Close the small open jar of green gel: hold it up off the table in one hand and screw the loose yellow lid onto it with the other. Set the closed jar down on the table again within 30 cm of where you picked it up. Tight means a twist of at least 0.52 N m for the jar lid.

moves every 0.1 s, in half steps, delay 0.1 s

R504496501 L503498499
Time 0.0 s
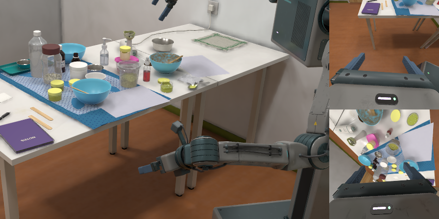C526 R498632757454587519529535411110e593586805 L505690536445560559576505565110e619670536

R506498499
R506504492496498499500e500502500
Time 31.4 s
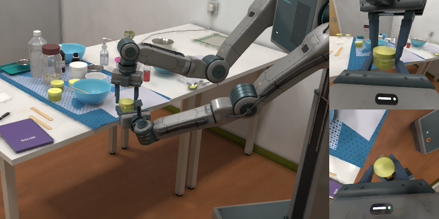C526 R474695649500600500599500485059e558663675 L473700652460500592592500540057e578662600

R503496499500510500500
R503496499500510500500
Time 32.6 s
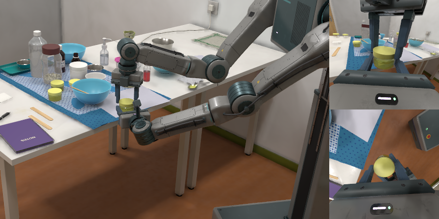C526 R475695649501600500598499479059e558663675 L473700652463501593593499537057e576660599

L504496501500500500500
hold
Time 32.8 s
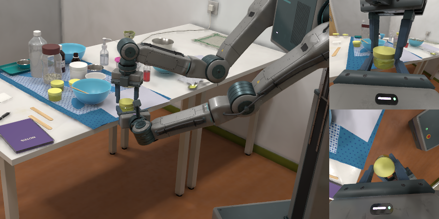C526 R475695649501600500598499479059e558663675 L473700652463501593593499537057e576660599

L503496499
hold
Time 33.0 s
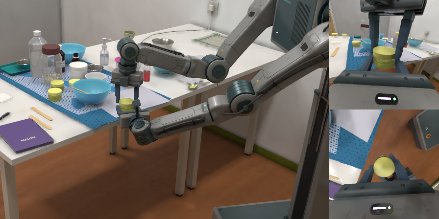C526 R475695649501600500597499478059e558663675 L474700652464501593593499536057e575659599

hold
L504496501500496500528
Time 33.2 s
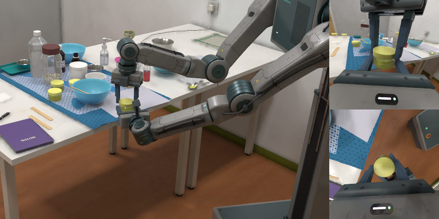C526 R475695649501600500597499477059e558663675 L473700652464501593593499536057e575659598

hold
hold
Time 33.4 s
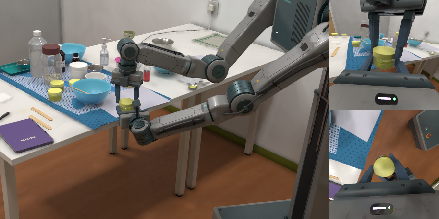C526 R475695649501600500597499478059e558663675 L474700652464501593593498536057e575659598

hold
hold
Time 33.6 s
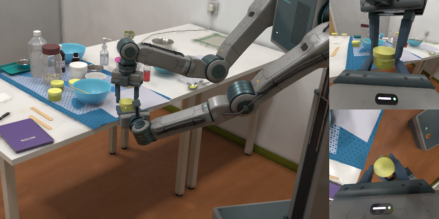C526 R475695649501600500597499477059e558663675 L474700652464501593593498536063e575659599

hold
hold
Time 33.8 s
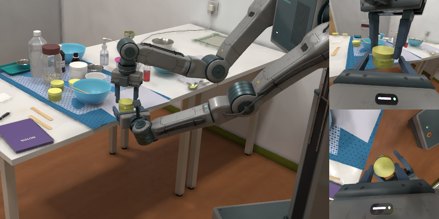C526 R474695649500600500597500475059e558663675 L474700652463501593593498537085e576660599

R501496506 L503494495501498503500
R497496512 L505496489501496503500
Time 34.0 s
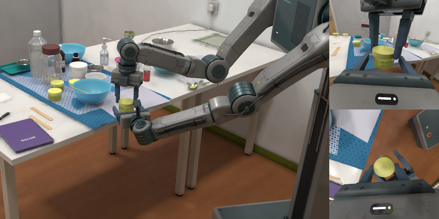C526 R474695649500600500597500475059e558663675 L474700652463501593593498537085e576660599

R490494532 L511496473499494502500
R486492553 L520496460
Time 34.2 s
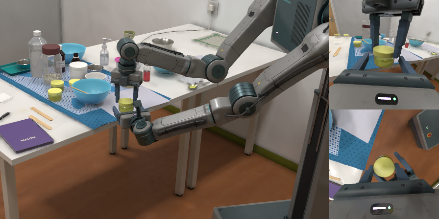C526 R474695650500600500597500475059e558663676 L474700651462500592592499538085e577661599

R489492580501500506500 L528496449
R503494599500500514500 L530496445
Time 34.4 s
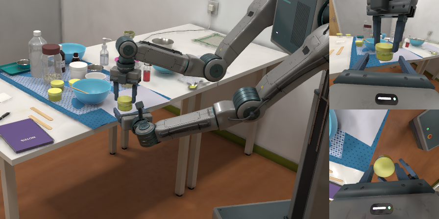C526 R472695655500600500597500476059e557663678 L475700647460501592592499540085e581665599

R520500613501500520500 L527496450
R538502615500500524500 L520496463
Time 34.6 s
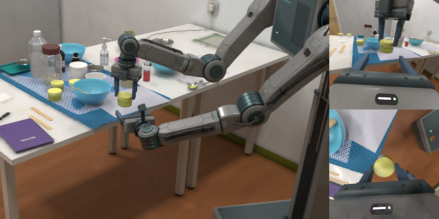C526 R472694664495600500597504475059e558666684 L478700642460501592592499540085e585668597

R548502615499500526500 L512496479
R552502613498498528500 L507496490
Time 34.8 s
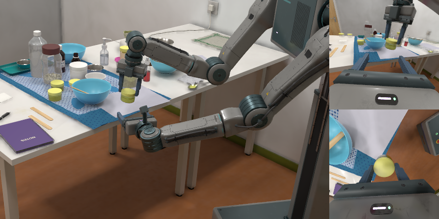C526 R476695675488599500596512475059e563672692 L479700639460501592592499540085e587670595

R552502613498500528500
R553504611501500527500
